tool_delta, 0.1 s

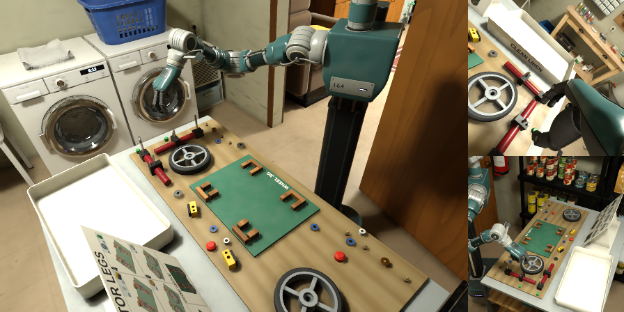R -242 528 919, 1 100 0, -67 1 -74, 50, tips 15 14 124, 24 78 126, 6 81 125, -10 40 66, -21 39 60. Base. Camera 703, -3 64 77, 100 5 0

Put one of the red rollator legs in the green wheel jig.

R498511550499500512490t500506500i500496500m500495500r500500500l500500500 B500500500
